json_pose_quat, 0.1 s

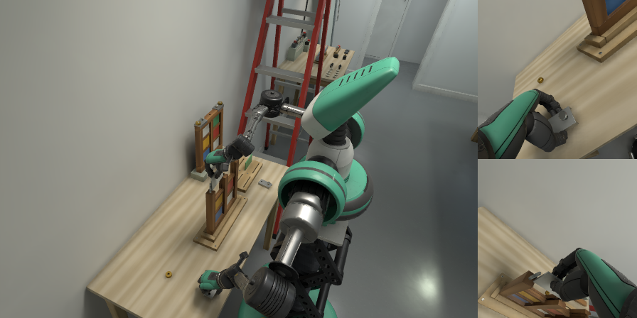R 401 91 353, 5 -10 -99, 100 0 5, 0, tips 14 39 124, 22 53 125, 6 54 125, -10 43 56, -22 42 51. L 271 342 15, 0 0 -100, -100 2 0, 32, tips 14 -22 124, 23 -68 125, 6 -69 124, -10 -43 56, -22 -41 51. Base. Camera -33 886 1158, 30 -72 -62, -90 -43 5
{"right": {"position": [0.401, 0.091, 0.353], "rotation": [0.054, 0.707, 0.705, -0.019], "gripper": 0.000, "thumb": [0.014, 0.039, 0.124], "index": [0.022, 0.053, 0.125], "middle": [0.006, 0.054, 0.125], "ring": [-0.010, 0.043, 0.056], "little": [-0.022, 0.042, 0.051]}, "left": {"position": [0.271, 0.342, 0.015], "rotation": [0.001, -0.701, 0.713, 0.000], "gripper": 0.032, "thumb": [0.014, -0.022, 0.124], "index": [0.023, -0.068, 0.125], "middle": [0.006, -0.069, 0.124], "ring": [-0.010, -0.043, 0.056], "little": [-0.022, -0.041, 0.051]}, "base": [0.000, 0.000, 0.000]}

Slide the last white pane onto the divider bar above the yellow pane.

{"right": {"position": [0.401, 0.092, 0.350], "rotation": [0.052, 0.707, 0.705, -0.018], "thumb": [0.017, 0.058, 0.116], "index": [0.021, 0.043, 0.121], "middle": [0.005, 0.045, 0.120], "ring": [-0.010, 0.042, 0.056], "little": [-0.021, 0.042, 0.051]}, "left": {"position": [0.271, 0.343, 0.013], "rotation": [0.001, -0.701, 0.713, 0.001], "gripper": 0.017, "thumb": [0.016, -0.042, 0.119], "index": [0.022, -0.059, 0.123], "middle": [0.006, -0.061, 0.122], "ring": [-0.010, -0.043, 0.055], "little": [-0.021, -0.041, 0.052]}}
